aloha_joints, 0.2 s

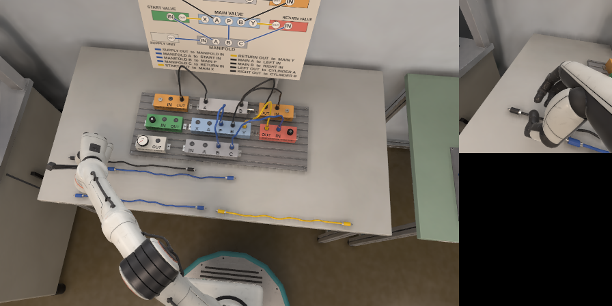R joints -49 35 91 -47 17 95, 573 592 45, -4 51 -86, 100 -2 -5, 7, tips 24 46 154, 25 87 157, 9 62 105, -14 57 94, -30 55 85. Torso joints 469. Base. Camera 231 6 1230, 32 3 -95, 10 -100 0
[-0.851, 0.607, 1.594, -0.825, 0.288, 1.661, 0.05, 0.024, 0.046, 0.154, 0.025, 0.087, 0.157, 0.009, 0.062, 0.105, -0.014, 0.057, 0.094, -0.030, 0.055, 0.085, 0.469, 0.000, 0.000, 0.000]

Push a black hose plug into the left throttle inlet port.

[-0.851, 0.608, 1.595, -0.829, 0.283, 1.668, 0.06, 0.024, 0.046, 0.155, 0.026, 0.087, 0.157, 0.009, 0.062, 0.104, -0.014, 0.057, 0.093, -0.030, 0.055, 0.085, 0.469, 0.000, 0.000, 0.000]
